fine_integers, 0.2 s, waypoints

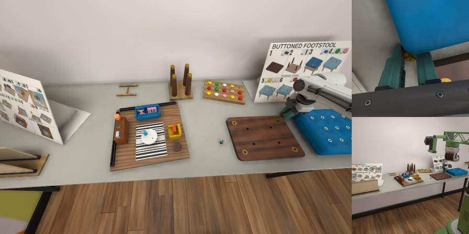R 843 -415 15, 0 -7 -100, -99 10 0, 21. Base. Head -3 57. Camera 512 191 559, 54 -3 -84, -5 -100 0
84270,-41474,1542,20682,-22982,772,2136,0,0,0,-523,10007

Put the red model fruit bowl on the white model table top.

84286,-41480,3199,20678,-22987,776,1137,-6,-12,0,-526,10007
